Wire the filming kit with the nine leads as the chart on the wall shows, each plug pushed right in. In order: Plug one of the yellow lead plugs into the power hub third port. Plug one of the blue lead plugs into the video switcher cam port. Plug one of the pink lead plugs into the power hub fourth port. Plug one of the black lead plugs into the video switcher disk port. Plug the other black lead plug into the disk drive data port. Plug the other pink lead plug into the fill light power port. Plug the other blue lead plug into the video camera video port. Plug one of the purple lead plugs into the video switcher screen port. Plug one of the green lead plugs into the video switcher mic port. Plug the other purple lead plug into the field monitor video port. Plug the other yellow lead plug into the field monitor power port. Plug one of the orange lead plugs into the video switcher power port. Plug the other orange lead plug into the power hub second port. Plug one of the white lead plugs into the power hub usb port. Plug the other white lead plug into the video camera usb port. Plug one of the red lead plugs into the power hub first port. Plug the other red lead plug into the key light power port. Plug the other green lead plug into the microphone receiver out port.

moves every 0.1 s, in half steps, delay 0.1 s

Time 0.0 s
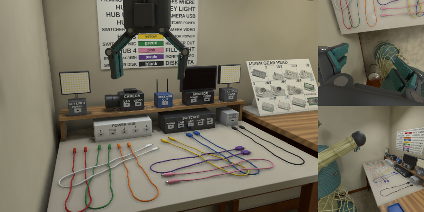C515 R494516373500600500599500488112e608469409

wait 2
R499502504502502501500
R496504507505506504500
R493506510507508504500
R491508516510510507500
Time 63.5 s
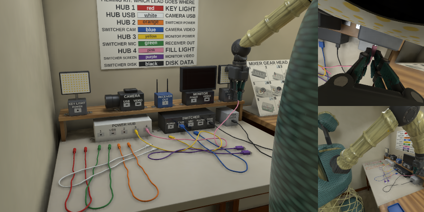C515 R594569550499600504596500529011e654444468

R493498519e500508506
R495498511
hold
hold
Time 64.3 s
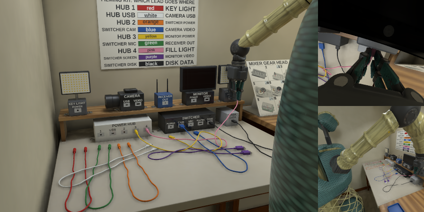C515 R593569552499600504596500528011e653445469

hold
hold
R499500498502498501500
R501496496
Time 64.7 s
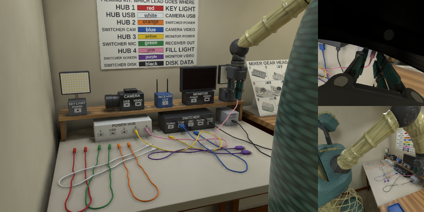C515 R593569553499600504596500529024e653445469

R502482492
R504470485500500500504
R508466465
R514472444e529470463
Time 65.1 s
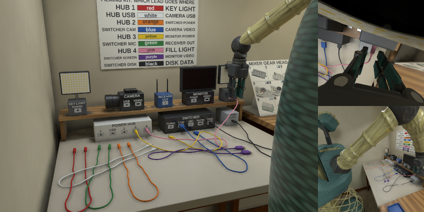C515 R594565550498600505596500529028e655442466

R519482418e536464454
R516490399500498500522e532456447
R500494388498496499500e519454447
R482496385496494499500e502458455
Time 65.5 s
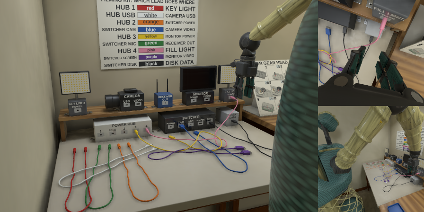C515 R597562534498600506595500530040e661434456

R459504393497492497500e481464470
R437510407497490497500e462472487
R414516430496488499500e441486510
R398522450494488498500e423498528
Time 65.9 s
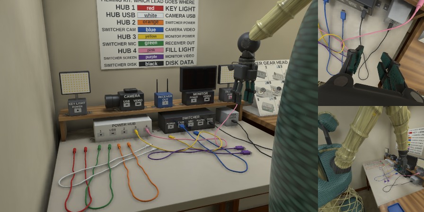C515 R586563509499600504593499536050e658425449

R388530469494486498500e411510542
R388536483496486501500e410520547
R397548504498488501500e412534554
R410558525498490501500e417548560
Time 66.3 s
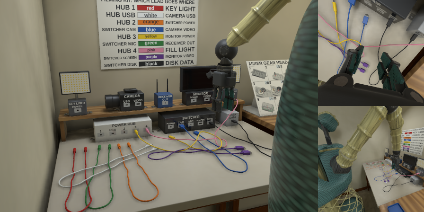C515 R566568504500600501590499544050e638426456

R426564542498494501500e427556560
R438564549499496502500e439558555
R452554545499496502500e452554545
R463542537e464544533
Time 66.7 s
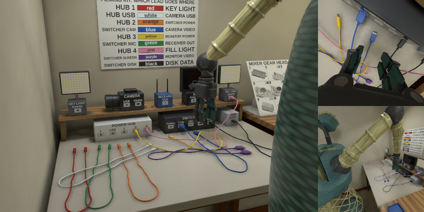C515 R548583513501600499587500549050e621437469

R474530526501498502500e475532522
R483520516e484520514
Re492510506
R496502501
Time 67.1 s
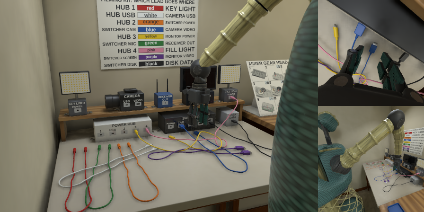C515 R543589518500600499586500551050e615445474

hold
hold
R502518499500508500478
R505538497500516500500
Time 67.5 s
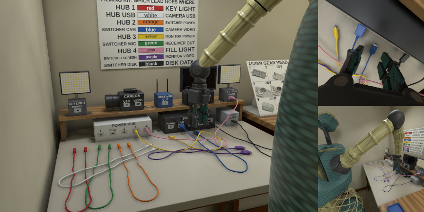C515 R543590518500600500587500550050e615445474

R503548497501514498500
R501548496501508498500e477522514
R501536498e490520514
R502524499e490514507
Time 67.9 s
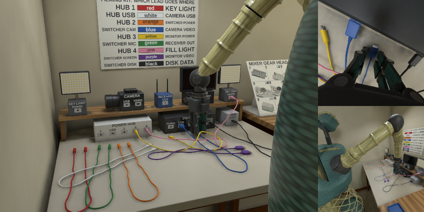C515 R544600517501600500591500542028e609449477

hold
hold
hold
R500504500500500500472
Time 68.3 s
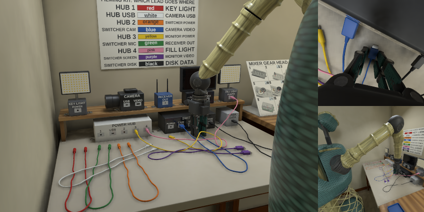C515 R544601517500600500591500542028e608450478

hold
hold
hold
hold
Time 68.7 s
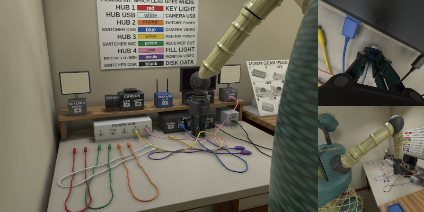C515 R544601517500600500591500542019e608450478

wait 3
R501484496
R503462490
R502434484
R503418480e538454469
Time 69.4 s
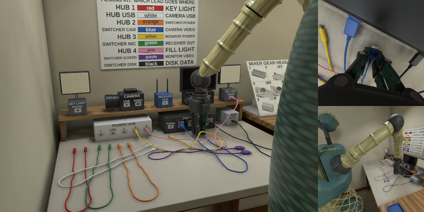C515 R544598517500600500591500542019e610447476

R505410481
R503412480
R491420481498502499500
R471434479e507470475
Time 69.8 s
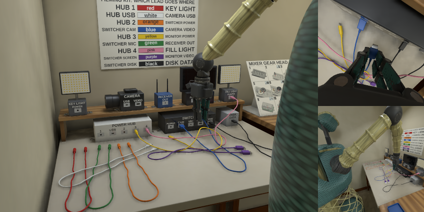C515 R545579513500600500591500542019e618436468

R441458479500504500500e473484486
R416480481500506500500e440494493
R400492480498506499500e420502496
R393494480500506500500e414506495
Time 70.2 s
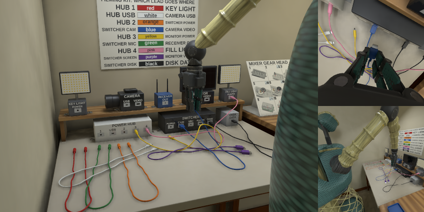C515 R533569508500600500592500539019e612432464

R394494478502508501500e415510493
R394494478499508502500
R391496480499506502500
R392498484502506501500
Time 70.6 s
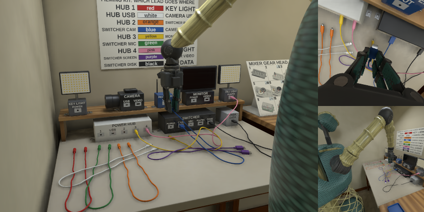C515 R513568505501600500594499535019e593434462

R403496498502506501500
R415496514499506502500e445532505
R441498533e465536515
R463500544e479532517
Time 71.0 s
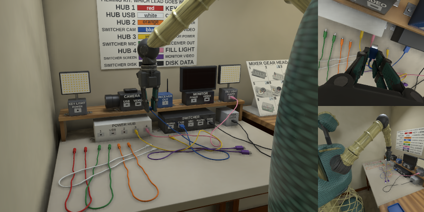C515 R488567504501600500596499530019e576439461

R480498536e490524514
R489498524e495514509
R497498512
hold
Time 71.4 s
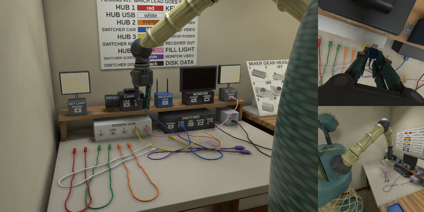C515 R483567511500600499596500529019e572445464

hold
hold
hold
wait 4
R489500511
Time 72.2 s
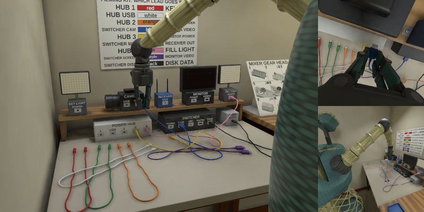C515 R483567512500600500596500529019e572445464

R481502522
R483502524
R488500521
R493498519
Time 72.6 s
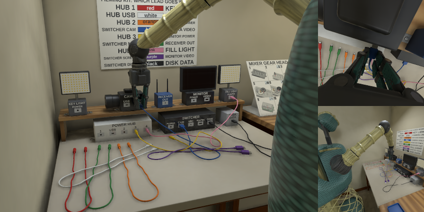C515 R479567516500600499596500529019e570448465

R493498517502500501500
R494500521
R494500523
R493500519
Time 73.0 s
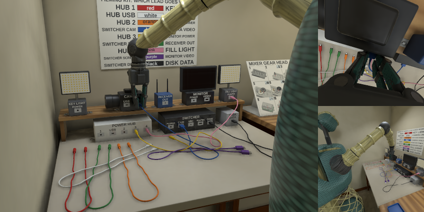C515 R478567520501600499596499529019e568451466

hold
hold
R497500510
R498500506504500501513
R499500504
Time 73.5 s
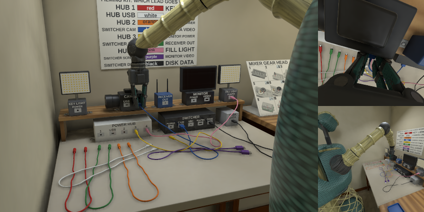C515 R478567520501600499596499529019e568451467

hold
hold
R499496498
R500484492
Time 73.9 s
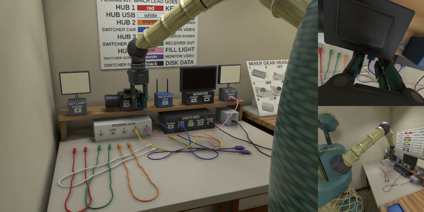C515 R478567520501600500596499528032e568451466

R504470485500500500504
R512466464e524468488
R519474441500500500504e528458481
R532484422500504500500
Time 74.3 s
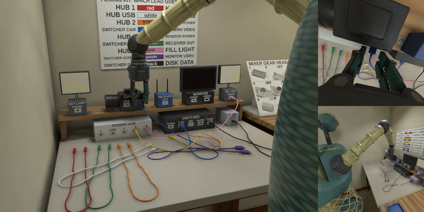C515 R479562516500600500596499528036e571446464

R549490408500512500512
R570492407498526499500
R587496419498540499500e543432450
R598502434498550499500e545436450
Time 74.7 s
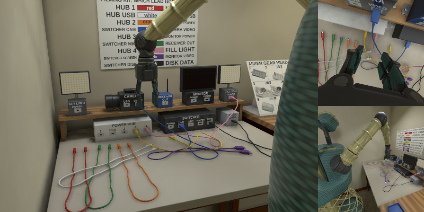C515 R490560497500600501598500519050e577431455

R606506447498556499500e540440447
R614510465498564499500e535448450
R619514482498572499500e531458455
R620518494499576498500e525466461
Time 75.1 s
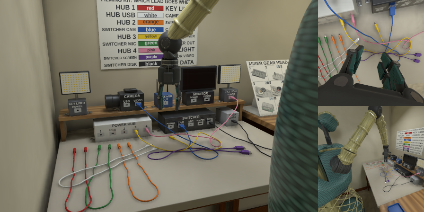C515 R509561486499600500599501483050e586418443

R620520503499576498500e519472468
R619522504499574498500e514478471
R618526502501574498500e510484478
R611538498501570498500e501492490
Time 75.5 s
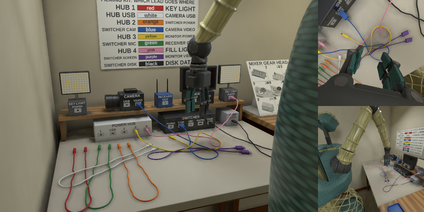C515 R539566485500600500569500427050e592411435

R603550496500564500500e493504504
R590562492501554498500e486516519
R574566488501546498500e484524529
R558562487501536498500
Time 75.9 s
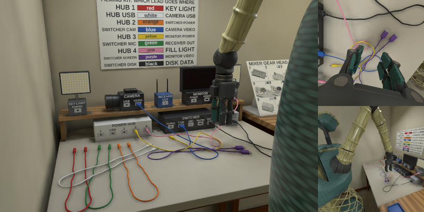C515 R562576483499600500526500404050e593412437

R544550490501526498500
R531534492501516498500
R520520495500510500500
R509510498
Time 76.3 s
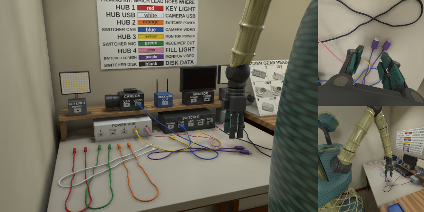C515 R572588481500600500505500400050e590417443

R502502499
hold
hold
R503518497500500500478
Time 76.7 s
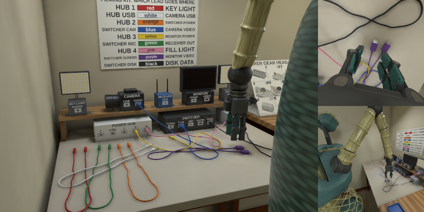C515 R574589481500600500503500400050e590418444

R505540495500498500500
R503550497
R501548496500498500500
R501536496
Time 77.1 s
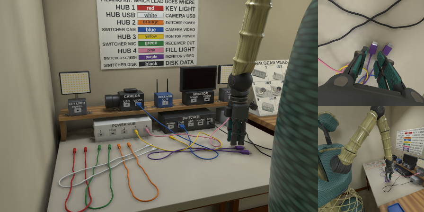C515 R574595480500600500504500400028e588423449

R501522498
R500510500
hold
hold
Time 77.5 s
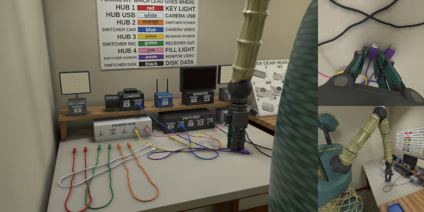C515 R575601480500600500504500400028e586427453

R500504500500500500490
R500504500500500500490
R500504500500500500490
R500504500500500500480
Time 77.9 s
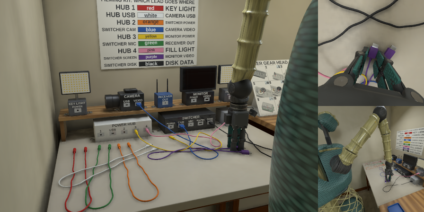C515 R575601480500600500504500400020e586427453

hold
hold
hold
hold
R500484500500488500500
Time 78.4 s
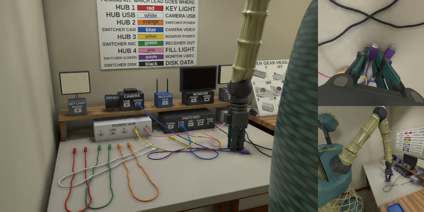C515 R575601480500600500504500400019e586427453

R500464500500474500500
R501438498500462500500
R498424499500454500500e554448455
R496422505500446500500e564452458
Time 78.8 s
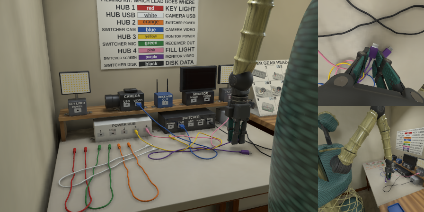C515 R575594480500600500522500402019e591421448

R492432514500442500500e565464468
R484448529498438499500e563484491
R478466542499434498500e556502514
R472484555501432498500e550520535
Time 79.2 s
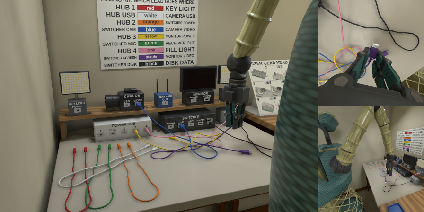C515 R573579483500600500562500422019e605413442

R468498562500432500500
R465502565499430502500
R465502567501430502500
R465502565502430501500
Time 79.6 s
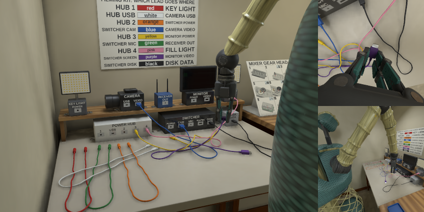C515 R565577499500600499596499471019e616420451

R466502563502434501500e537552554
R469512558500442500500e531556552
R475524553500452500500e516554548
R482538541502468501500
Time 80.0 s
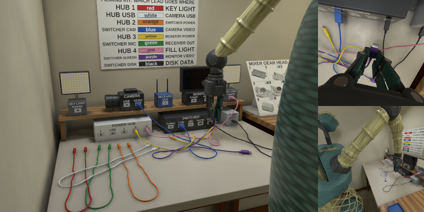C515 R558579512501600499598499518019e623431463

R488548528502484501500
R491550516
R495546511
R497536510
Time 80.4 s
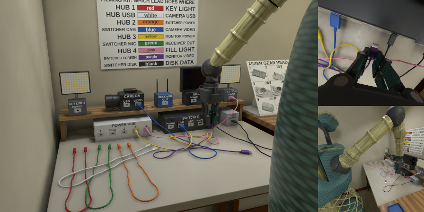C515 R556590518501600500596499529019e621441471

R498524506
R498510501
hold
R501498498
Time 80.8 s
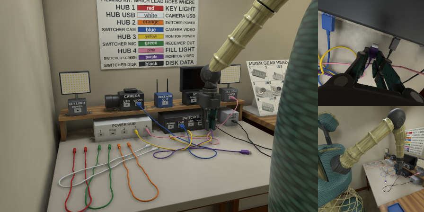C515 R555594520501600500596499529019e617444474

hold
hold
hold
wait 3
R489500511e504512509
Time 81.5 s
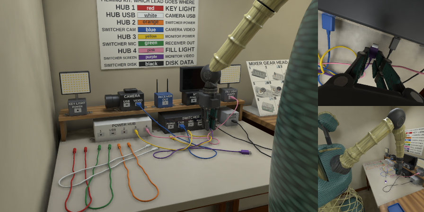C515 R556594519501600500596499529019e617444474

R479500521e499518512
R482500526e495516511
R487500523e496512507
R490498520e498508506
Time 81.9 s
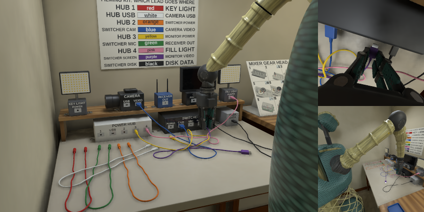C515 R553595523501600500596499529019e617447476

R493498517e496508505
R493500519e498508506
R494500521e496506505
R495500519e497504503
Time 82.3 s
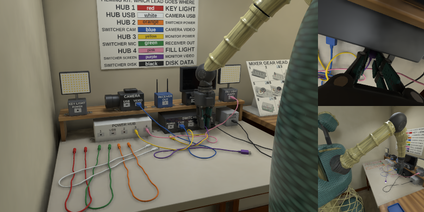C515 R551594527501600499596499529019e617449477

R496500513503500503500e498500499
Re498500499
hold
R497500512
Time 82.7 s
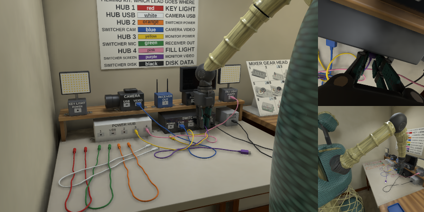C515 R551594527500600499596500529019e617450478

R498500508
R499500504502500501513
hold
hold
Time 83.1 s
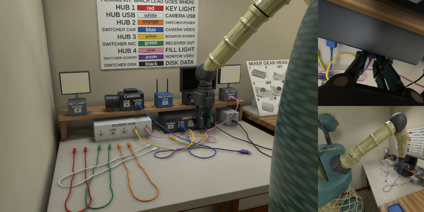C515 R551594528500600499596500529030e617449478

hold
R499494496
R500480492
R505466483500500500506
